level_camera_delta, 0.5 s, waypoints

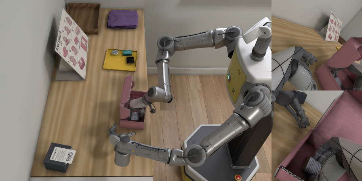R 37 1490 1069, 0 100 0, -99 0 12, 43, tips 14 20 134, 25 78 135, 7 79 135, -10 80 131. L -22 1449 948, 47 41 78, 88 -16 -45, 103, tips 9 8 134, 25 -111 135, 6 -111 135, -12 -111 132. Base. Camera 2292, 2 76 65, 100 -3 0

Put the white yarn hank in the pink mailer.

R501500500500500500503t500498499i500502500m500502500r500501500 L500500500500500500499t500500500i500500500m500500500r500500500 B500500500
